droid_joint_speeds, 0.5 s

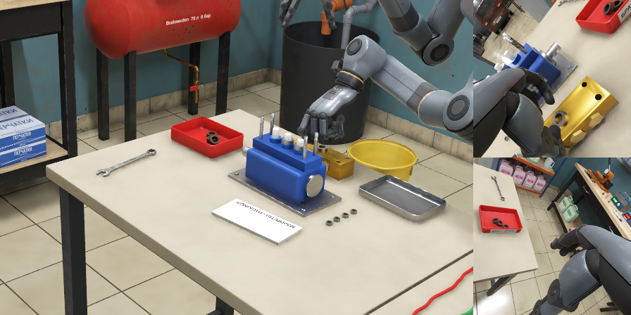R joints 9 10 -18 135 -2 -106 22, 480 -174 263, 0 0 -100, 100 0 0, 96, tips 17 -13 122, 29 106 123, 6 107 125, -18 107 121. L joints 20 28 -63 109 -5 -107 98, 443 98 59, -8 11 -99, -81 -58 0, 19, tips 17 -22 108, 26 -70 109, 6 -43 75, -13 -40 66. Torso joints 740. Base. Camera 634 1745 787, 0 -90 -43, -100 -3 5

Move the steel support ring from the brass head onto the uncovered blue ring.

[0.00, 0.00, 0.00, 0.00, 0.00, 0.00, 0.00, 0.00, 0.000, 0.000, 0.000, 0.000, 0.000, 0.000, 0.000, 0.000, 0.000, 0.000, 0.000, 0.000, -0.01, 0.00, -0.01, -0.03, -0.01, 0.03, 0.01, 0.80, 0.000, 0.000, 0.000, 0.000, 0.000, 0.000, 0.000, 0.000, 0.000, 0.000, 0.000, 0.000, 0.000, 0.000, 0.000, 0.000]
